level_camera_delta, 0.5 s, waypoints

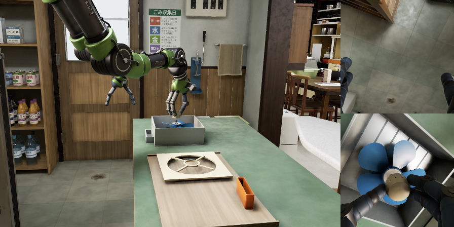R 32 314 1300, -13 98 -14, -68 -19 -71, 27, tips 0 -22 144, 12 22 146, -12 22 146. L -269 360 1704, 0 100 0, -93 0 -37, 126, tips 0 75 145, 12 -74 147, -12 -74 147. Base. Camera 427, 0 24 97, 100 -2 0

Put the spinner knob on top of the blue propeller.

R501508501500502500485t500510497i500492498m500492498 L500500500500500500500 B500500500
